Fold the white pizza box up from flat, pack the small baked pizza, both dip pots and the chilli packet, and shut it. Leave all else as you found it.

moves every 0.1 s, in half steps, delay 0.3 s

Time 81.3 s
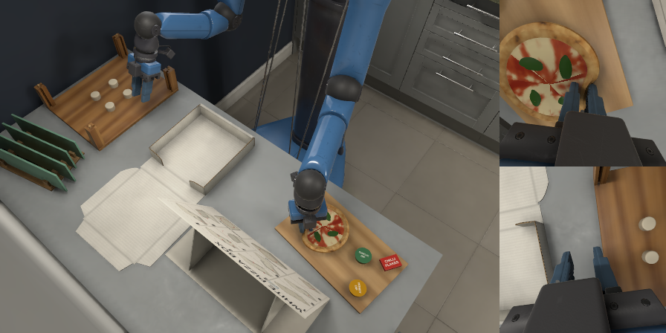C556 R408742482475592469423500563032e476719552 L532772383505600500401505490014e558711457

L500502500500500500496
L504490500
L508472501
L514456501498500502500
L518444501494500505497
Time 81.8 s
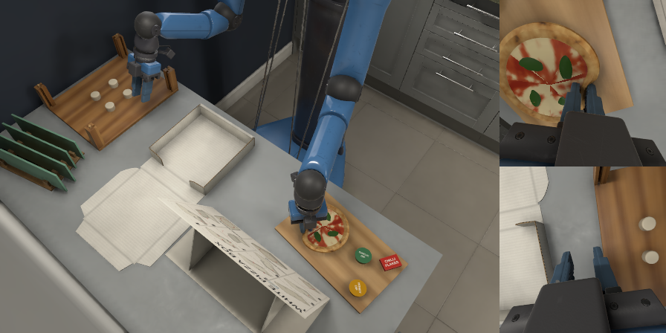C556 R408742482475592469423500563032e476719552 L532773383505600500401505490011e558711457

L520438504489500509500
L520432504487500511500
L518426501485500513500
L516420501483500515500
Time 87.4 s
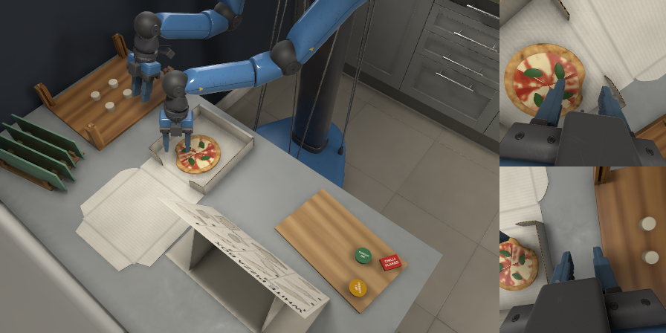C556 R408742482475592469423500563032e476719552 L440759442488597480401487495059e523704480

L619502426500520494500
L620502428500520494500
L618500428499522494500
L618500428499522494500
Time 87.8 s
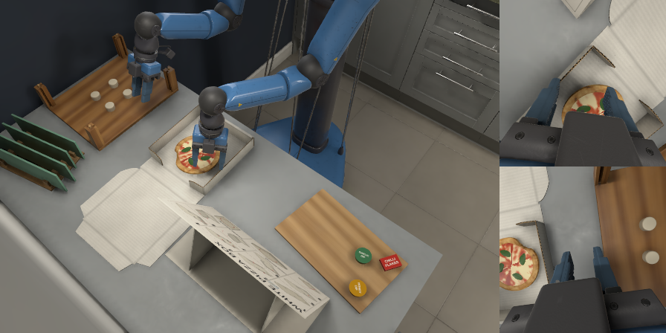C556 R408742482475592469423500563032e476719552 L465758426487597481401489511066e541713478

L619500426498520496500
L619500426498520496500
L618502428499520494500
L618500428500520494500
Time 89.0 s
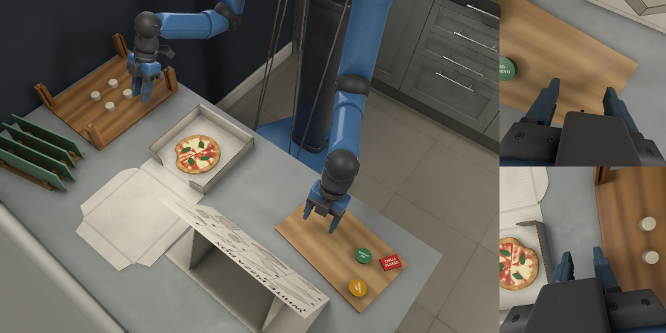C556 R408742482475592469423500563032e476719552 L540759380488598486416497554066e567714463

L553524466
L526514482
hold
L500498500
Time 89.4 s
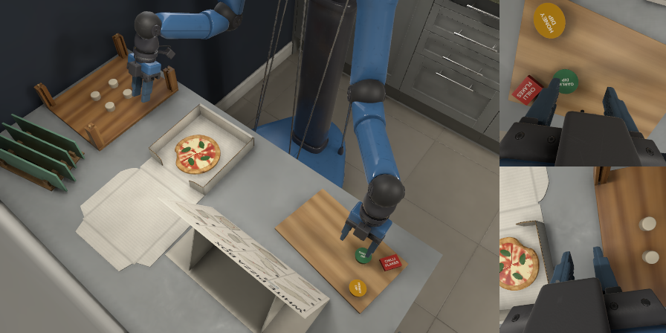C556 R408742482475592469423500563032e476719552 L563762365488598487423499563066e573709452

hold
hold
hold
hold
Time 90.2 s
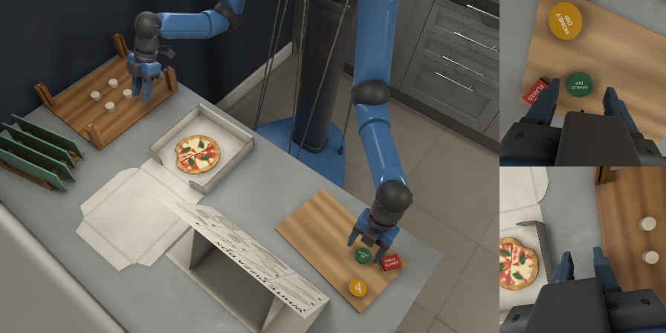C556 R408742482475592469423500563032e476719552 L568765362489598487422500563066e574708450

L500516500
hold
hold
L500500502500500500475
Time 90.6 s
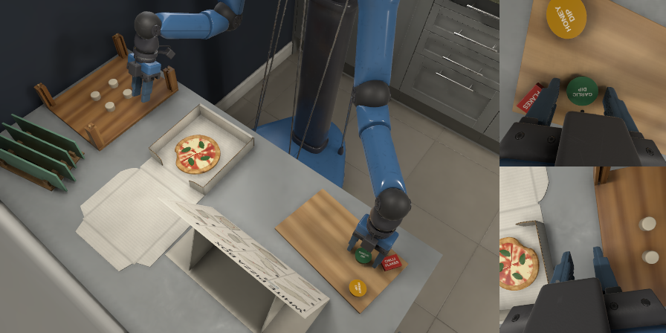C556 R408742482475592469423500563032e476719552 L569772361489599487422500563066e575707449

hold
hold
hold
hold
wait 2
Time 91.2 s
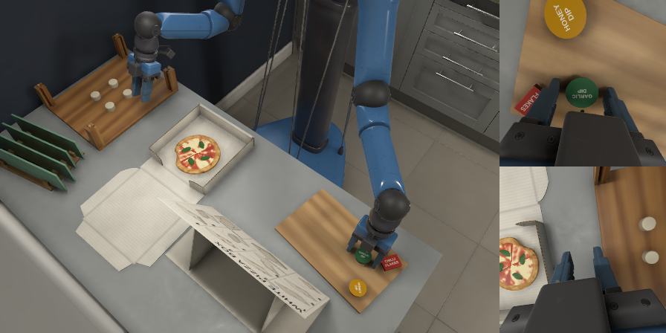C556 R408742482475592469423500563032e476719552 L569773361489598487422500563066e575707449

hold
L498462504
L489428513
L463438539
L436466569
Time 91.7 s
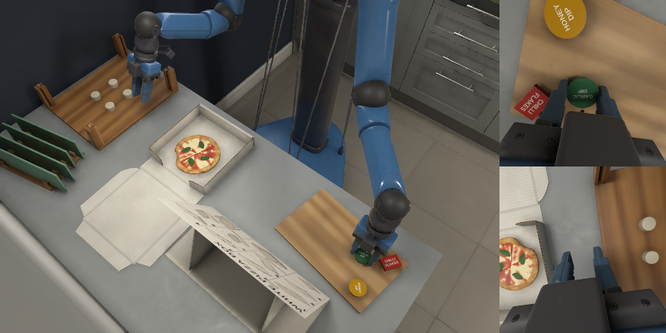C556 R408742482475592469423500563032e476719552 L569773361489599487422500563044e575708449

L419484586
L412492593
L412494595
L412494597
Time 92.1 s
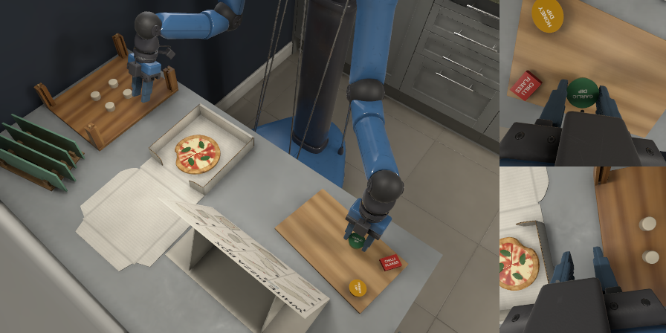C556 R408742482475592469423500563032e476719552 L562761369489598486422500563044e572712457

L410494597
L410494597
L410494597
L410494597
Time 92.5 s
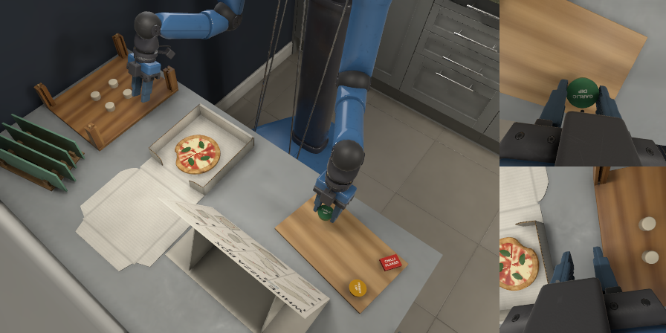C556 R408742482475592469423500563032e476719552 L545760387490598486422501563044e568718474

L410494597
L410494597
L410494597
L410494595
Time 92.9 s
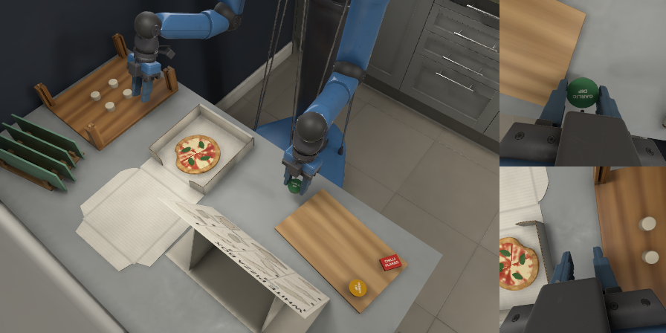C556 R408742482475592469423500563032e476719552 L523758411490598486422501563044e568721486

L408494593
L404496590
L400500590
L398502588
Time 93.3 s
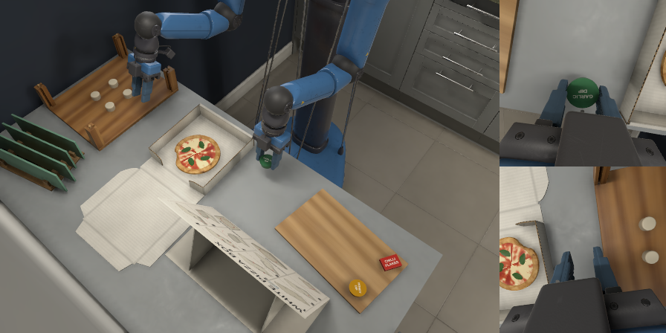C556 R408742482475592469423500563032e476719552 L503757432490598486422501563044e567721491

L399502584
L399502584
L397500586
L401502582
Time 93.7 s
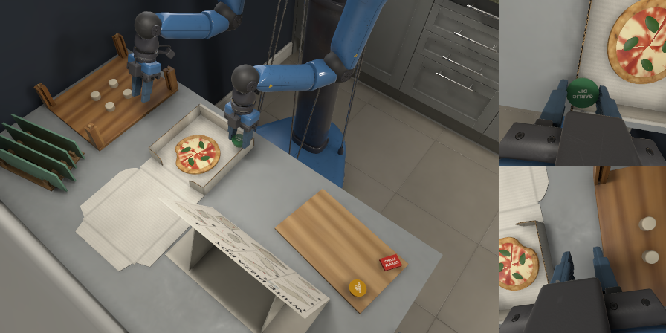C556 R408742482475592469423500563032e476719552 L482757451490598486422501563044e559720491

L420518570
L441536553
L469554534
L493564515
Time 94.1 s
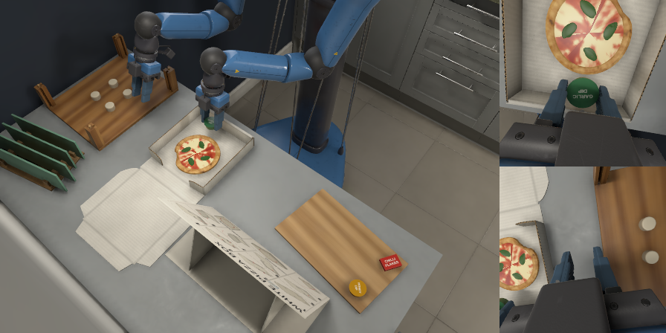C556 R408742482475592469423500563032e476719552 L460758469490598486422501563044e543716492

L501554506
L502536502
L500516500
hold
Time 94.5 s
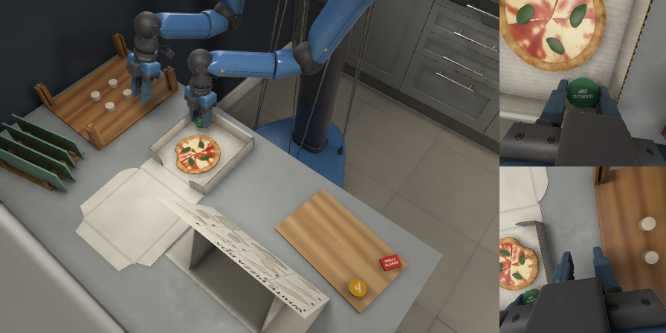C556 R408742482475592469423500563032e476719552 L453769477490599486422501563044e538714494

hold
hold
L500500500
hold
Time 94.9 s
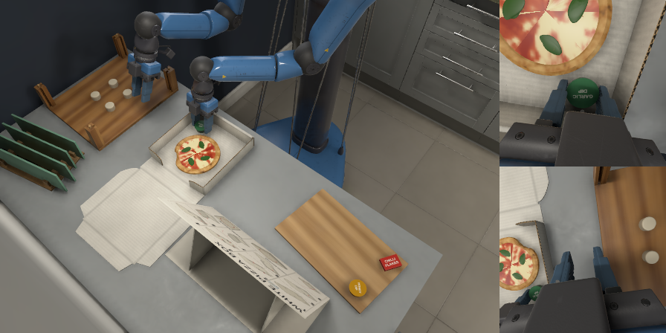C556 R408742482475592469423500563032e476719552 L453774477489599487422500563044e539714494

hold
hold
hold
hold
L500500500500500500509
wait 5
L502478500
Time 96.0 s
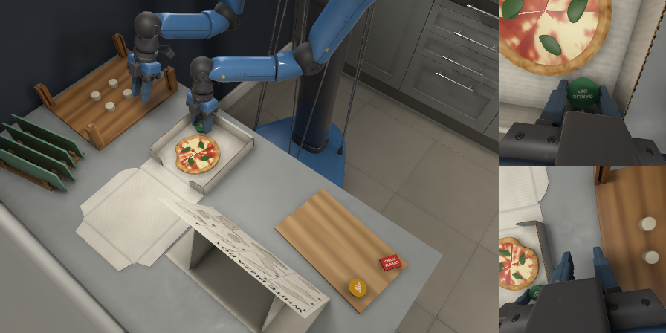C556 R408742482475592469423500563032e476719552 L453774477489599487422500563044e538714494

L506436497
L518420481500500500513
L538438455
L558466429500500500500
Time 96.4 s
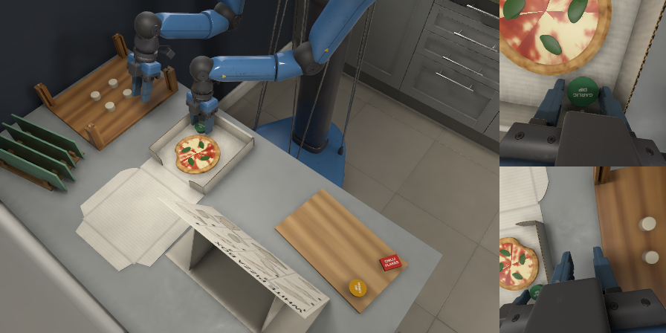C556 R408742482475592469423500563032e476719552 L453772477489598487422500563053e539714494

L574488408498500500500
L583498396
L583502396498500500500
L581502398498500502500
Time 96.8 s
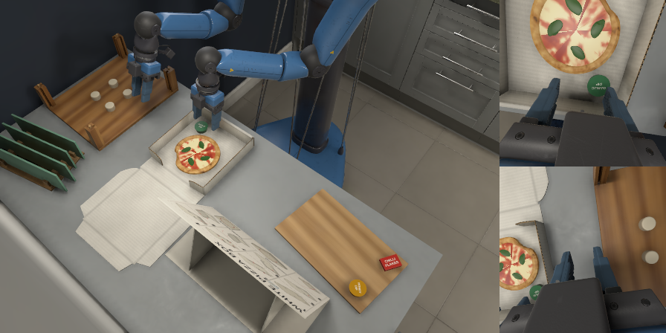C556 R408742482475592468423500563032e476719552 L460758468488598487422499563066e544716491

L581500396496500502500
L583500396
L583500396
L581500396496500502500
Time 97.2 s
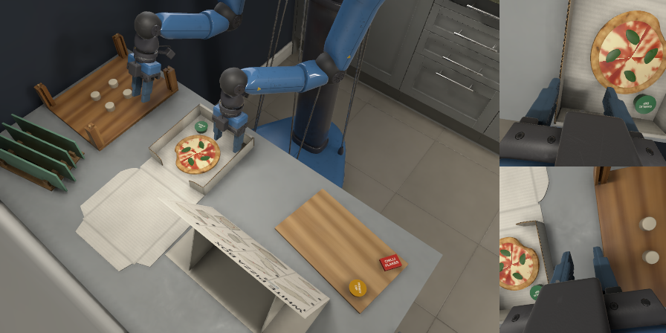C556 R408742482475592469423500563032e476719552 L478758445487598486423499563066e555719488

L581500394
L583500396
L583500396496498500500
L581500394
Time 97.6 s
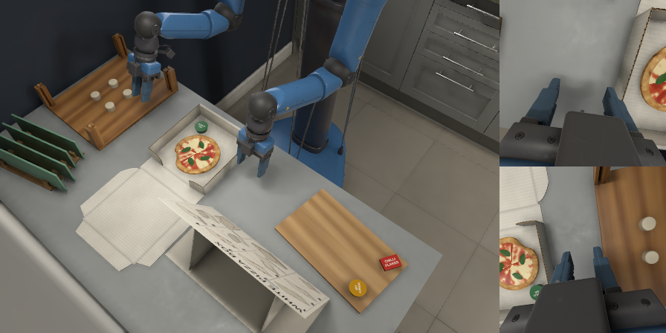C556 R408742482475592469423500563032e476719552 L496758422486598484423499564066e561720485

L581500394498500502500
L583500396498500502500
L583500396496500500500
L581500396496500500500
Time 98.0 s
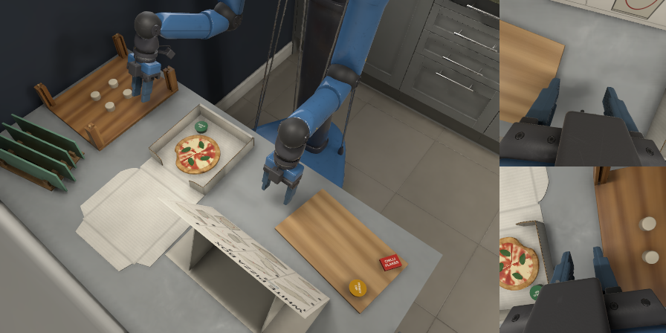C556 R408742482475592469423500563032e476719552 L514758399485597483422500563066e562719477

L581498396
L581498396498498502500
L581500394496498502500
L581506398
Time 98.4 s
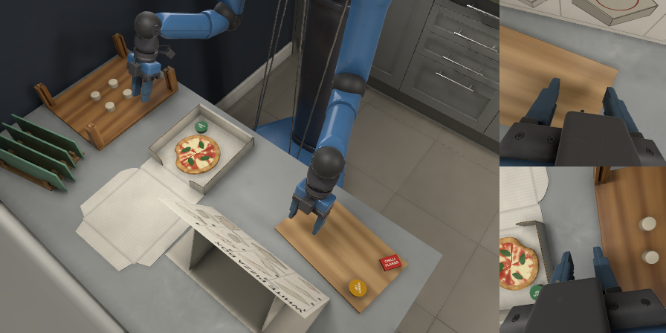C556 R408742482475592469423500563032e476719552 L532759377484597481423499564066e564714463

L578516402
L567524415498500500500
L549526438
L529520464
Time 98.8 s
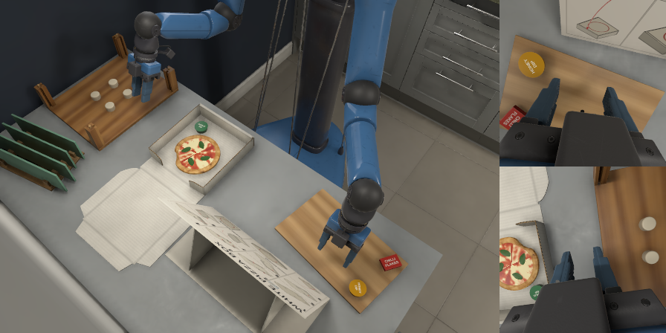C556 R408742482475592469423500563032e476719552 L549759354483596480422499563066e568705445

L511508485
hold
hold
hold
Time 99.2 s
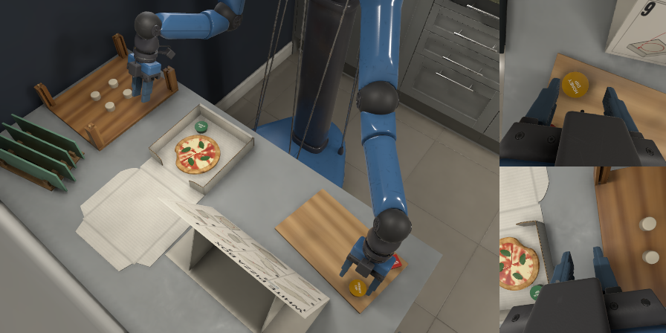C556 R408742482475592469423500563032e476719552 L561765340482596480423499563066e573692430

L504518498
L510534495
L508534497
L502528500
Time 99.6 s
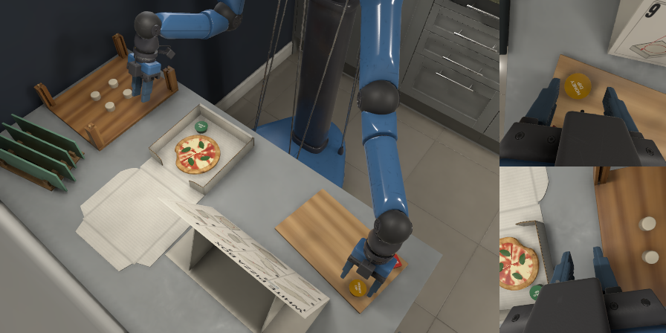C556 R408742482475592469423500563032e476719552 L561765340483596479422500563066e573692430

L500516500
L500504500
hold
L500500502500500500475
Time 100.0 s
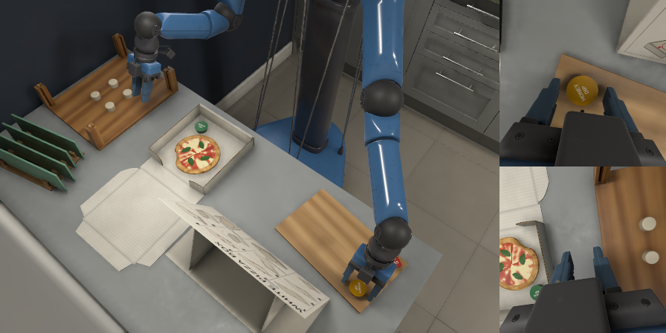C556 R408742482475592469423500563032e476719552 L562772339483596479422500563066e573687426

hold
hold
hold
hold
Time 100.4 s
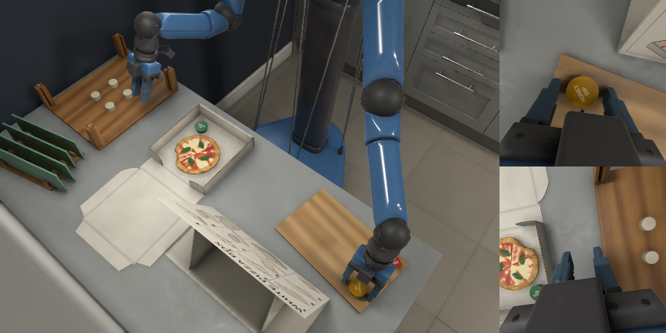C556 R408742482475592469423500563032e476719552 L562773339483596479422500563066e573686425

hold
hold
hold
hold
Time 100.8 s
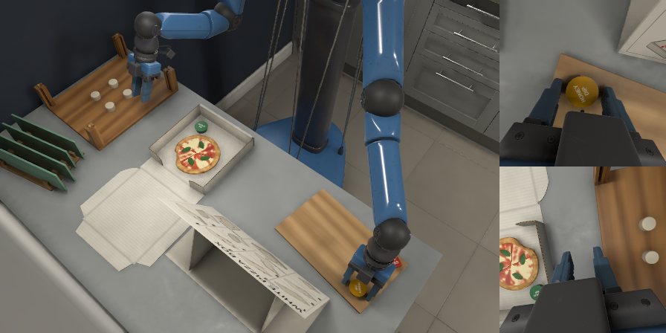C556 R408742482475592469423500563032e476719552 L562773339483596479422500563054e573686425

hold
L498470504
L493440507
L484440525
L463462557
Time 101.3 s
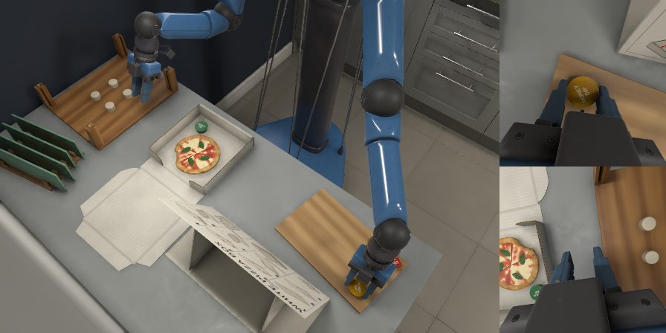C556 R408742482475592469423500563032e476719552 L562772339483596479422500563044e573686425

L445480584
L433488601
L427492610
L424496614
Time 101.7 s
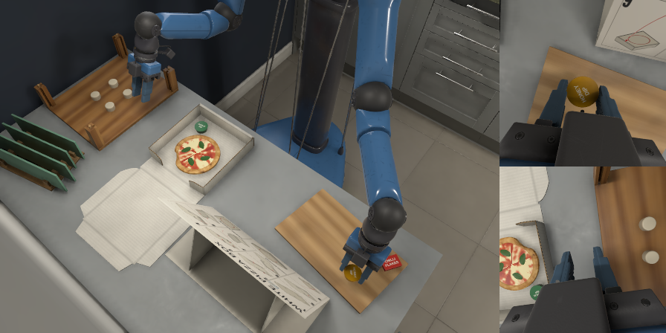C556 R408742482475592469423500563032e476719552 L556761348483596479422500563044e572699437

L424496616
L422496616
L422494616
L424494614
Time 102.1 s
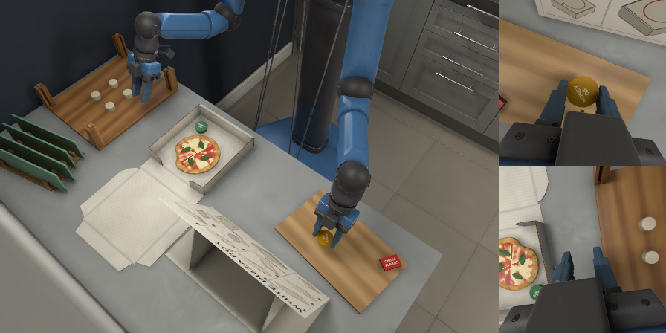C556 R408742482475592469423500563032e476719552 L541759371483596479422500563044e567713459

L424496614
L422496614
L422494616
L424494616
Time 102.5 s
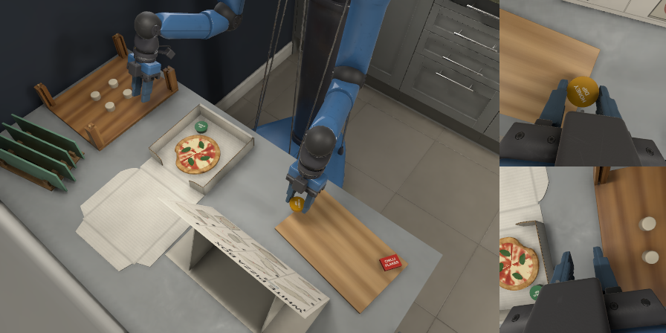C556 R408742482475592469423500563032e476719552 L524758397483596478422501563044e566719478

L424496614
L420496612
L415498609
L407502603
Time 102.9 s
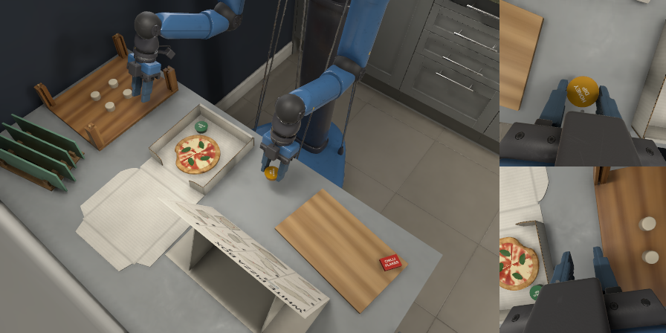C556 R408742482475592469423500563032e476719552 L507757422483596478422501563044e568721491

L404506592
L415518577
L435536561
L463558535
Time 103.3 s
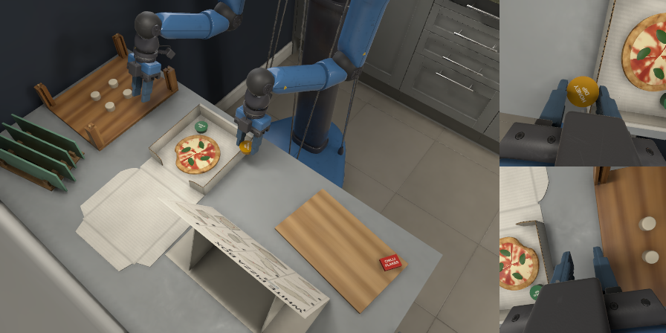C556 R408742482475592469423500563032e476719552 L488757445483596478422501563044e567721493

L489568515
L500556506
L502536502
L502518500
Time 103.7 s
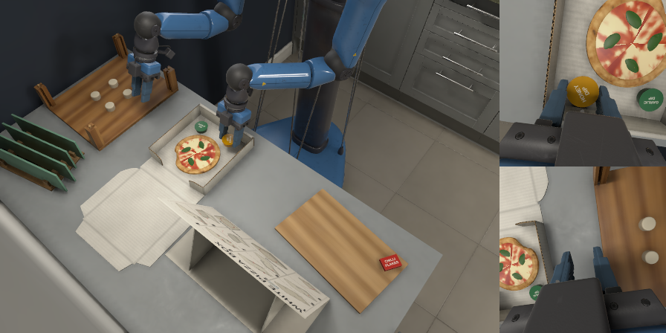C556 R408742482475592469423500563032e476719552 L477766455483596479422500563044e561721493

hold
hold
hold
hold
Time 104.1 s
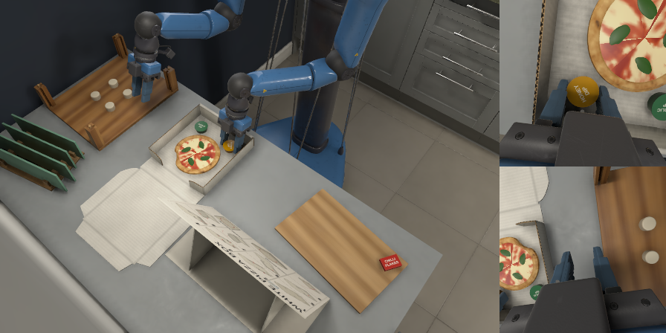C556 R408742482475592469423500563032e476719552 L477773456483596479422500563044e563721494

hold
hold
L498500500500500500510
L500500500500500500509
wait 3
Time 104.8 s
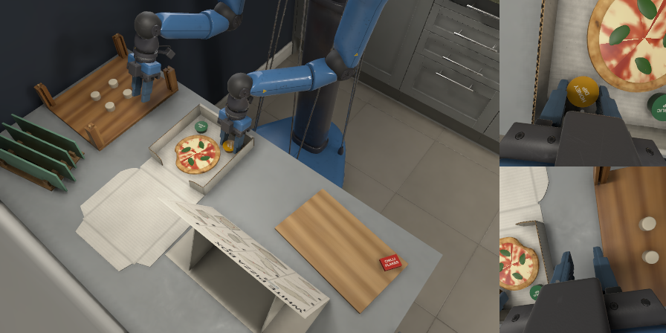C556 R408742482475592469423500563032e476719552 L477773456483596479422500563044e563721494

hold
L500496502
L496462504
L494422503500500500518
L517424483500494500500
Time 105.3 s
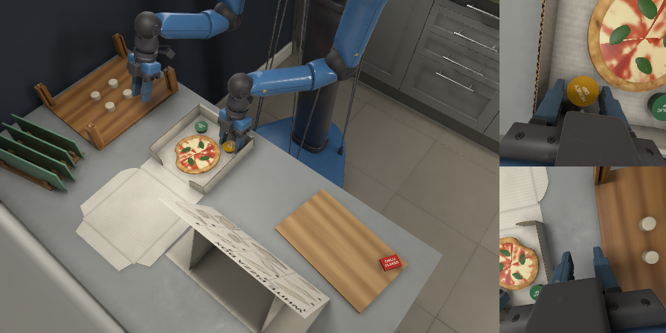C556 R408742482475592469423500563032e476719552 L477773456483596479422500563053e563721494

L550452454502486498500
L578478430502478498500
L593494415502474498500
L600500410502472498500
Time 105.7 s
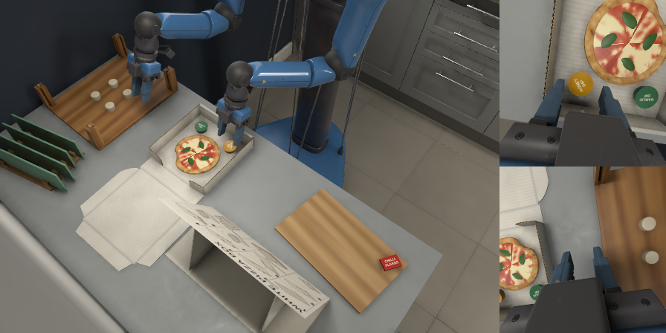C556 R408742482475592469423500563032e476719552 L478761455483596479421500562053e562721493

L602500410502472498500
L600500410502472498500
L600502410502472498500
L600502410502472498500
